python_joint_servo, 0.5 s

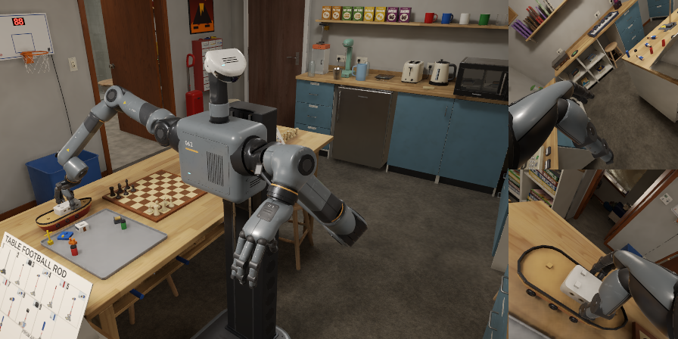R joints 8 111 -65 84 -112 30 -81, 284 -723 71, 0 -1 -100, 11 -99 1, 60, tips 17 8 124, 27 85 125, 6 85 125, -13 40 66. L joints -3 62 43 132 74 -103 20, 418 440 405, 0 0 -100, -100 0 0, 96, tips 17 13 122, 29 -106 123, 6 -107 125, -18 -107 121. Torso joints 715. Base. Camera 938 838 914, -72 -56 -42, -62 79 0
right.servo_j([0.144, 1.938, -1.132, 1.462, -1.947, 0.532, -1.412])
right.gripper.move(0.060)
right.move_thumb(0.017, 0.008, 0.124)
right.move_index(0.027, 0.085, 0.125)
right.move_middle(0.006, 0.085, 0.125)
right.move_ring(-0.013, 0.040, 0.066)
left.servo_j([-0.059, 1.074, 0.746, 2.300, 1.286, -1.798, 0.351])
left.gripper.move(0.096)
left.move_thumb(0.017, 0.013, 0.122)
left.move_index(0.029, -0.106, 0.123)
left.move_middle(0.006, -0.107, 0.125)
left.move_ring(-0.018, -0.107, 0.121)
torso.move(0.715)
base.move(0.000, 0.000, 0.000)

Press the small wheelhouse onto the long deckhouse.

right.servo_j([0.250, 2.150, -1.151, 1.723, -1.896, 0.660, -1.334])
right.gripper.move(0.052)
right.move_thumb(0.017, 0.012, 0.124)
right.move_index(0.027, 0.083, 0.124)
right.move_middle(0.006, 0.082, 0.125)
left.servo_j([-0.058, 1.076, 0.744, 2.301, 1.285, -1.797, 0.353])
base.move(0.000, 0.000, 0.001)
